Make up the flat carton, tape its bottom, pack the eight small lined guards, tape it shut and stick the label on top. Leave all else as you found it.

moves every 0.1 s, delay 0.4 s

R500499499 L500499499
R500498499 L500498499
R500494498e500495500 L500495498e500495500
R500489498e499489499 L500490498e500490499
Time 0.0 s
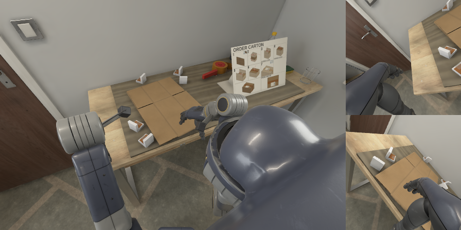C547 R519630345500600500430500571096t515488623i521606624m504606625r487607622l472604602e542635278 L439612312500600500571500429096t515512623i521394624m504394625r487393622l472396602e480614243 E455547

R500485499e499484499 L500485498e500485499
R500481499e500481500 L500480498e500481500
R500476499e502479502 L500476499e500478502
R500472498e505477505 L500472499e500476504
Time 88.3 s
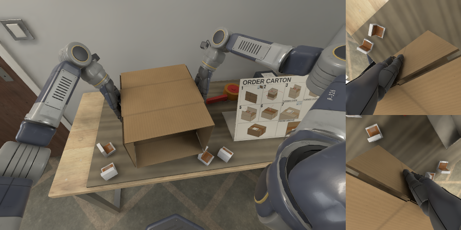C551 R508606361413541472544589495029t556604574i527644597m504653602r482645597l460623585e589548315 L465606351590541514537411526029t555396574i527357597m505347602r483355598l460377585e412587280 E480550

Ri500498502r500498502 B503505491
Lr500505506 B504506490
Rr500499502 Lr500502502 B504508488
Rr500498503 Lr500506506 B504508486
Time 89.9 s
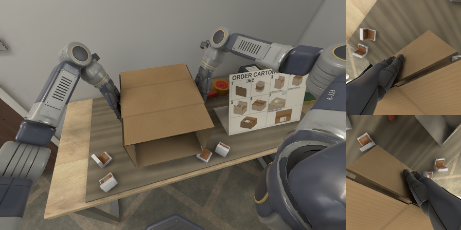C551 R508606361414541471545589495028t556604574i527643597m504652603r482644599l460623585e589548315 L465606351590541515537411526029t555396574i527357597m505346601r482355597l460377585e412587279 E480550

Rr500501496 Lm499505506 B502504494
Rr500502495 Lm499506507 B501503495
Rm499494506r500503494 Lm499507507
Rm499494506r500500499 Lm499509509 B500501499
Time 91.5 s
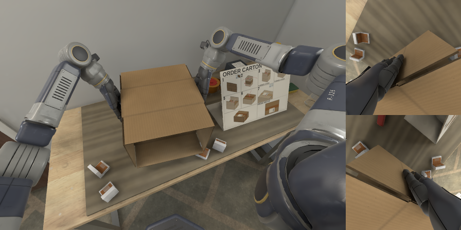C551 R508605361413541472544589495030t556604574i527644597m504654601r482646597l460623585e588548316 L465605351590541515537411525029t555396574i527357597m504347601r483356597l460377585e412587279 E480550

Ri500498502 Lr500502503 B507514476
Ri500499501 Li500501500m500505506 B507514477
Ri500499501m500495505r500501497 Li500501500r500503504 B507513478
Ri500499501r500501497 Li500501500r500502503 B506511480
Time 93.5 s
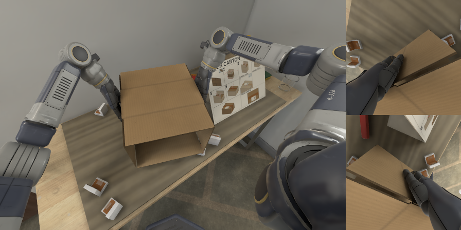C551 R508606361413541472544590495029t556604574i527643597m504653601r482645596l460623585e589549315 L465606351590541515536410526030t555396574i527356596m504346601r482355597l460377585e412587280 E480550

Ri500498502m499493508 Li500502502r500503503
R498499498i500498502m499493507e500512502 Li500501501
Ri500498502m500495505r500500499e502526502
Ri500499501m500496504e502535502 L502499499i500499499m500505505
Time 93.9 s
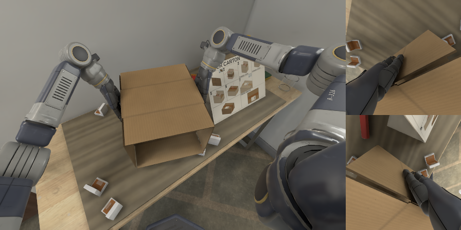C551 R508606361413541472544589495029t556604574i527643597m504653602r482645597l460623585e589548315 L465606351590541514537411526030t555396574i527356596m504346602r482354597l460377585e412587280 E480550

Re499536502 Le501500499
Rm500497503e496534503 Lm500504504r500501500
Ri499500500e493535503 L501499498
Rm500497503e491535502
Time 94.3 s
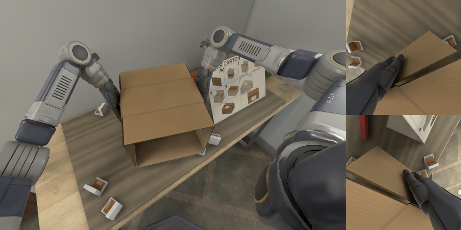C551 R509605361414542472545589495027t556604574i527641599m504651605r483644598l460623585e589552315 L465605351590542514538411526028t555396574i527357597m504348604r482356599l460377585e412587280 E480550

Ri500500499e490530502 Lm500504504r500502502
Rm500497503 Lm500503503
Rm500497503
Rm500497503
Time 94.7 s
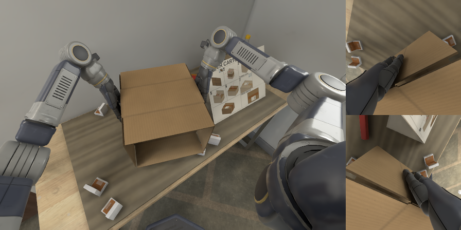C551 R509605361414542472545589495028t556604574i526642598m504652603r483645597l460623585e589567315 L465606351590542514538411526029t555396574i527356597m504348603r482357598l460377585e412587280 E480550

Ri500501500
Lm500502502
Ri500499502 Lr501501502
Ri500499501m499497504
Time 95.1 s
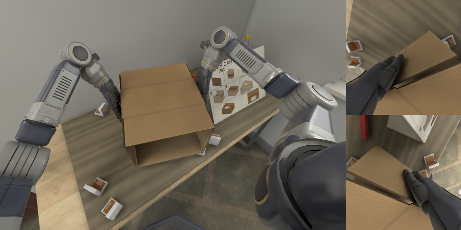C551 R509605361414542472545589495029t556604574i527643597m504653602r483645597l460623585e587574315 L465606351590542514537411526029t555396574i527356597m504348603r482357599l460377585e412587280 E480550

R497496496503500502500 L500496496504500499500r500500501
R494490493509500505500 L500490492510500500500m499502502r500499499
R490484489513499506500 L498484489515499501500
R487481486515499506500 L495480487518499501500
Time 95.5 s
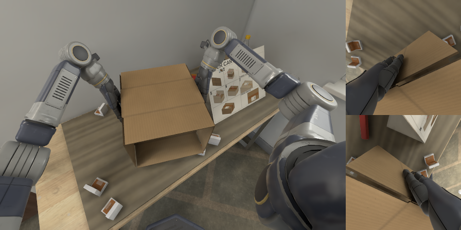C551 R509605361414542472545589495029t556604574i527644597m505653602r483645597l460623585e587574315 L465606351590542514537411526029t555396574i527356597m504347603r483356599l460377585e412587280 E480550

R483479486516500507500i500499501m500497504r499500501 L491479486518500502500
R481478486516499507500 L488478485517500502500i500502502
R479479485516499506500i500498502m500495506r500498503 L485479485517500502500m500504505r500502502
R476481485516499506500i500497503m500493508r500498502 L482481485518500502500i500502503r500502503e484510477
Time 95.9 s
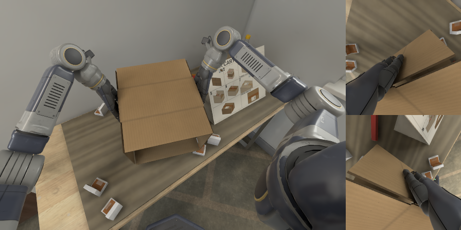C551 R506601359412541477541591508030t556604574i527644596m504655601r483645596l460623585e591575312 L464601349589541521540409512031t555396574i527355595m504346600r482354596l460377585e408590276 E480550

R473484484516499507500m500492508r500498503 L480483484518500502500i500502503m500505506e485512475
R471486484517499507500i501497503m500493507 L478486483517500502500i500503503l500502502e487515473
R469489484517499506500i501497503m500495505r500499502 L477489484517500502500i500502502m500506507
R468491484516498506500i501498503m500495505r500496504e493505505 L476492484517501503500i500503503l500501501
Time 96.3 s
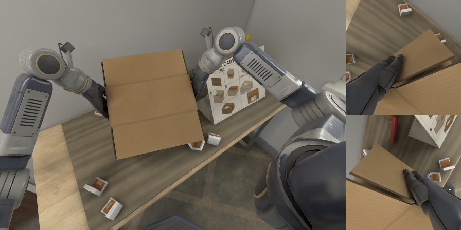C551 R499592354409540487535588531031t556604574i526645595m504655601r482646596l460623585e594576309 L457592343586540532545412489031t555396574i527355595m504345600r482354596l460377585e401594268 E480550

R468494484516498507500r500495505e492507505 L475494484517501503500r500502502l500499499
R468496484516498507500r500499501e489510506 L475496485517501502500l500499498
R467498483516498507500r500500499e487514507 L476498485518501502500i501503503r500501501
R468500484516498507500r500500498e484516507 L477501485518501503500
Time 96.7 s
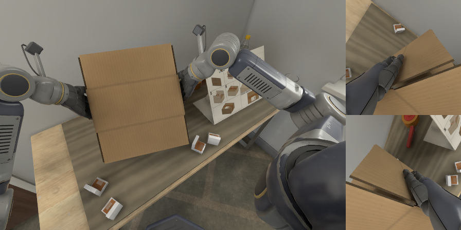C550 R488587349407537496529579553030t556604574i527643596m504654601r482645597l460623585e594577309 L446587338583536543551420468030t555396574i526356596m504346601r482354597l460378586e395600257 E480550

R469503485516498507500r500500498e482520506 L478504485517501503500i501503504m500506506r501502502l500500501
R471506485516497507500r501500498e482524503 L480507486517502503500i501504504r501502501l500500501
R473509486516497507500r501500498e481534497 L482510487517502503500i500503504m499506507r500502502
R476512486516497507500r501500497e480546488 L485511488517502503500r500503502
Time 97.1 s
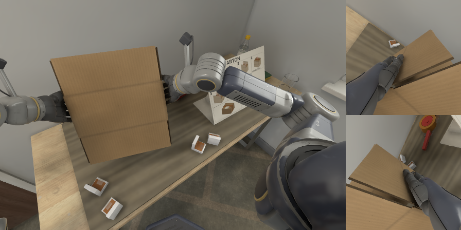C550 R476586344405531503524566572029t556604574i527643597m504653602r482644599l460623585e590580312 L433586332580530552557434450030t555396574i527356596m504346601r482354596l460377585e395609243 E480550

R478514486517498507500e480553478 L488513489517502503500r500503503
R481516487517498507500e483554468 L491516489517502503500m500506506r501503503
R485518488516497506500r500502495e488550460 L494518490517502504500m500506506r500501501
R489521490516497506500m500495506r500501499e494541456 L497520492517502504500i501502502r500501502
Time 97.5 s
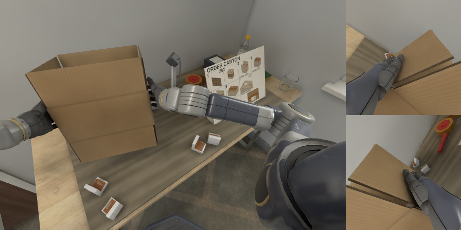C550 R465589340403522508518548586029t556604574i527643597m504653602r482644599l460623585e583589313 L422589327578522559561452437030t555396574i527356597m504346602r482355597l460377585e404622228 E480550

R492523491514498505500r499500502e497532456 L500522494515502503500m500505505
R494524492509498503500e496526458 L503523497509502502500r501501502
R496525494m501494507r500500502e496519465 L504524499504502501500m501504504
R496525496501497501500r500499501 L505524499
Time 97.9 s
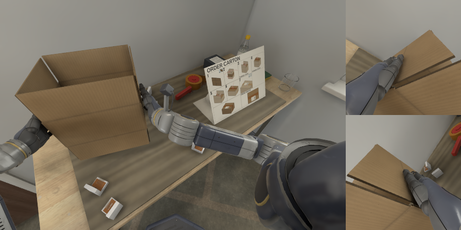C550 R459596336401512512515526595030t556604574i527644596m504654601r483645594l460623585e577611300 L416596323577512563564474428029t555396574i526357598m504347603r482356598l460377585e423631219 E480550

R496525497i501497503r500499502 L505524499
R497526496 L505524500i501502502
R499523496r500499502 L504521500
R503517497 L500515498
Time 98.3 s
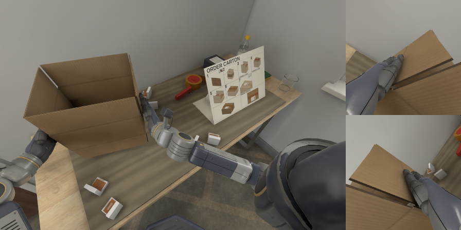C550 R458606335401507514515516598030t556604574i527644596m504654601r482646596l460623585e575624282 L415607322576507565565484426029t555396574i526357597m504347602r482356598l460377585e439635216 E480550

R508511499 L495510496r500501501
R513505502i500498502e512495497 L489504495i500501501
R517499505499499499500i499501499m500496504e516492501 L483498494i500499499m500502502r499499499
R520493506497499499500i499502498m500502497r500500499e522485513 L479491494497501499500i499498498m500498498r499499498
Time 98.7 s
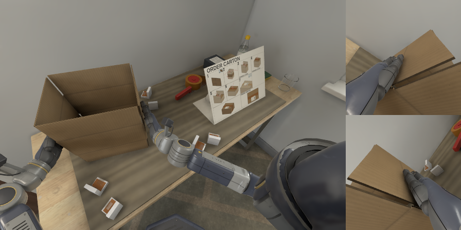C550 R458616335401507513514516598029t556604574i527643597m504653602r482645597l460623585e574627273 L415616322576507565565484426029t555396574i527357597m505347603r483356598l460377585e445635216 E480550

R524483508493500498500m500504495e531471531 L476481495493500498500m500496496
R528469513488500496500m500505495e535455546 L472468495488500497500m500496496r500499499
R523467510488499496500m500503497e527457540 L476468496488500496500
R510482503e512477520 L487482498
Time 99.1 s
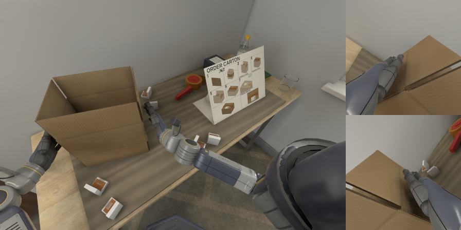C550 R464617336401507511513517598026t556604574i527642598m505648608r482645598l460623585e579625272 L409617320577507563563483424027t555396574i527358598m505351606r483356599l460377585e441635216 E480550

hold
L501499498500500500500
hold
hold
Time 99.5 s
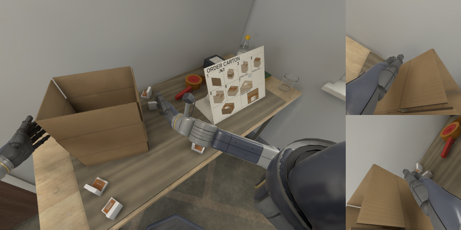C550 R474606341401514509513531594029t556604574i527643597m505653602r482645597l460623585e592609286 L399606319578513562562469428029t555396574i526357597m505347602r482355597l460377585e422631216 E480550

hold
hold
R501499500
hold
L500500500
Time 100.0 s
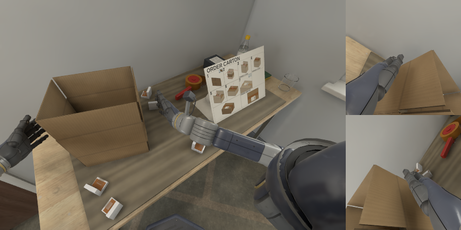C550 R474606341401513509513531594029t556604574i527643597m505653602r482645597l460623585e593608288 L399606319578513562562468428029t555396574i526357597m505347602r482355597l460377585e421631217 E480550

R501500499
hold
L501499499
R500496499e499496501 L501495498e498495498
R500489499e499489501 L501489499e498488498
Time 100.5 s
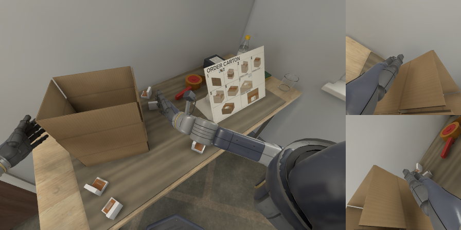C550 R474606341401513509513531594029t556604574i527643597m505653602r482645597l460623585e593608288 L398606319578513562562469428029t555396574i526357597m505347602r482355597l460377585e421631217 E480550

R501481499e499482501 L500482499e499482500
R501476499e500478503 L500476499e497479501
R501474499e500478504 L501474499e496478501
R500476498e499479503 L501476499e497479501
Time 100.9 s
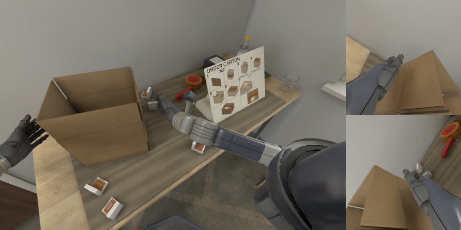C550 R474606341401513509513531594029t556604574i527643597m505653602r482645597l460623585e593608288 L399606319578513561562469428029t555396574i526357597m505347602r482355597l460377585e420631216 E480550

R500479499e499480501 L501480499e499480501
R500480499e499480501 L500480499e500480500
R501480499e499480500 L500480499e500480500
R501481499e499481500 L501480498e500480500
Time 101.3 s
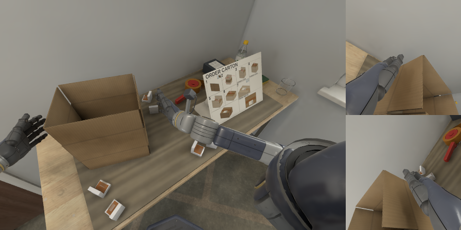C550 R474604341401513509513531594029t556604574i527643597m505653602r482645597l460623585e593608289 L399604319578513561562468428029t555396574i526357597m505347602r482355597l460377585e419631216 E480550

R501482499e499481500 L501482498e500481500
R500485499e499483498 L501485499e502481500
R500492499e499489497 Le503487500
L500498499
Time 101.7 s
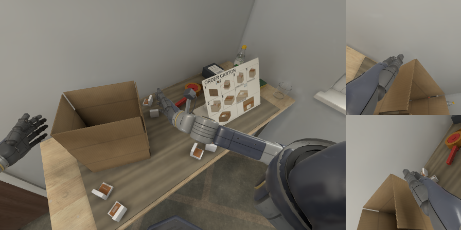C550 R474604341401514509513531594029t556604574i527643597m505653602r482645597l460623585e593607289 L398604319578513562562469428029t555396574i526357597m505347602r482355597l460377585e419630216 E480550

R501500499
hold
hold
hold
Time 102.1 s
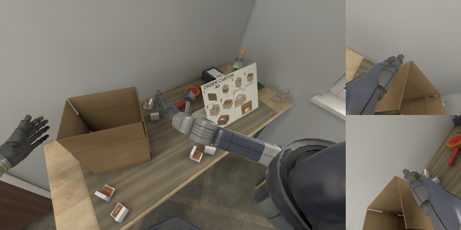C550 R474606341401513509513531594029t556604574i527643597m505653602r482645597l460623585e593608288 L399607319578513561562468428029t555396574i526357597m505347602r482355597l460377585e420631216 E480550

Le493497494
Le486493486
L500499499e481490481
Le478487478
Le476484477
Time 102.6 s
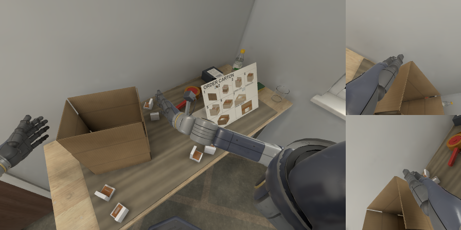C550 R474606341401513509513531594029t556604574i527643597m505653602r482645597l460623585e593608288 L399606319578513561562469428029t555396574i526357597m505347602r482355597l460377585e420630216 E480550

Le475481477
Le474477478
Le473474479
Le473471481
